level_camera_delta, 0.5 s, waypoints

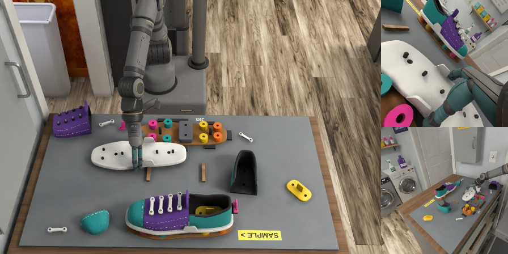R -152 1107 870, 2 100 0, 2 0 -100, 81, tips 13 -15 101, 18 90 103, 4 92 104. Base. Camera 1997, 1 75 67, 100 -1 0

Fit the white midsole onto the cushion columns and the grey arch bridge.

R530450520500500501498t501535504i499476505m500484502 B500500500
